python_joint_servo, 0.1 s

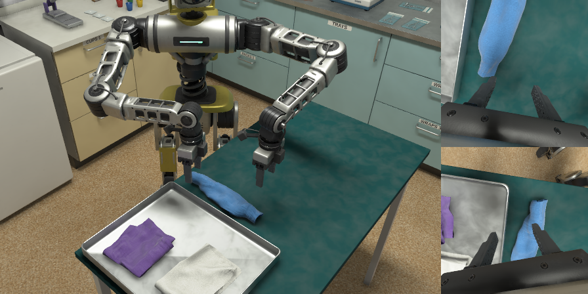R joints 72 11 -83 89 -110 91 5, 429 16 102, 4 2 -100, -95 32 -3, 65. L joints 98 48 -114 97 95 -71 -76, 460 239 117, -1 -2 -100, -84 54 0, 68. Torso joints 479. Base. Camera 1454 102 1003, -79 0 -62, -1 100 1
right.servo_j([1.255, 0.201, -1.452, 1.551, -1.918, 1.591, 0.083])
right.gripper.move(0.065)
left.servo_j([1.717, 0.836, -1.995, 1.691, 1.660, -1.240, -1.323])
left.gripper.move(0.068)
torso.move(0.479)
base.move(0.000, 0.000, 0.000)

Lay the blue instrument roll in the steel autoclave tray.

right.servo_j([1.228, 0.188, -1.455, 1.593, -1.931, 1.618, 0.264])
left.servo_j([1.691, 0.744, -2.005, 1.583, 1.674, -1.213, -1.392])
torso.move(0.480)
